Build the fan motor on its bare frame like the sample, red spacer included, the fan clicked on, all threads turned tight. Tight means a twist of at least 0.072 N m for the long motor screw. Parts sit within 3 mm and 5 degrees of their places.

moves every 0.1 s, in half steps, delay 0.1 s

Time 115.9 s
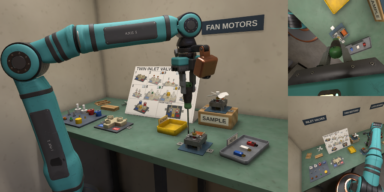C514 R538547446500600500582501557031

R498496499500366500500
R497496501500366500500
R497498501500366500500
R496498500500364500500
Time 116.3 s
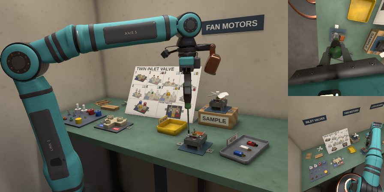C514 R538547446500600500516500599031

R496498498500366500500
R496498498500366500500
R498498499502366501500
R498498499502364501500
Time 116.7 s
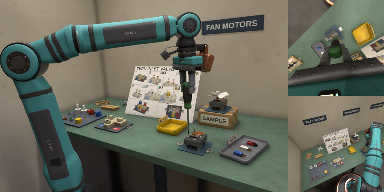C514 R538547446500600499440501580031

R498496499502364501500
R496496500500366500500
R496496500500366500500
R496498498500368500500
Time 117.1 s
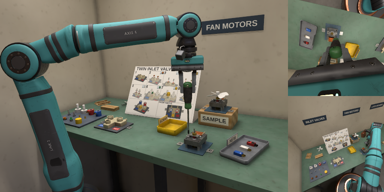C514 R538547447500600500401500511031

R498504499500402500500
R498510499
R498510499500516500500
R498504499500574500500
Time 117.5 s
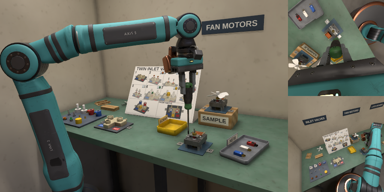C514 R538548447500600500412500452031

R500504500500614500500
R500502500500630500500
R498502499500636500500
R498502499500638500500
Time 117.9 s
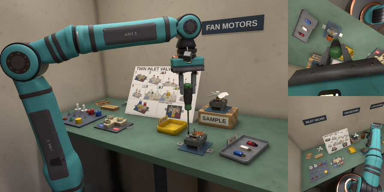C514 R538548447500600500400500503031

R498502499500638500500
R498502499500636500500
R498502499500636500500
R498502499500636500500
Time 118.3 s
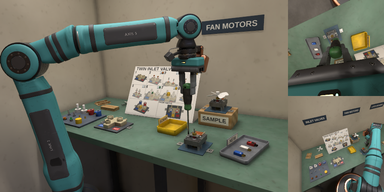C514 R538548446500600500433500574031

R498502499500636500500
R498502499500638500500
R498502499500638500500
R498502499500638500500
